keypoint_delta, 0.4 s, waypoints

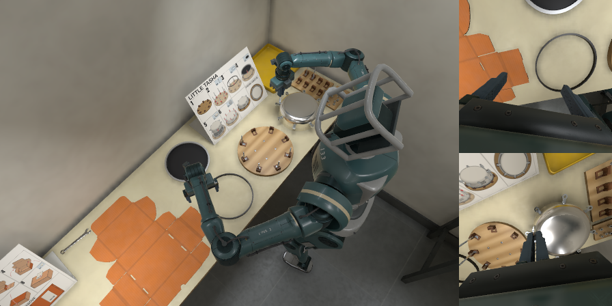R 170 1200 978, 1 100 1, 78 -1 62, 5. L -187 1217 477, 0 100 -1, 92 0 38, 110. Base. Camera 1381, -6 88 48, 100 6 0

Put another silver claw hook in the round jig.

R380513401508500496489500500 L500500500500499500500500500 B500500500
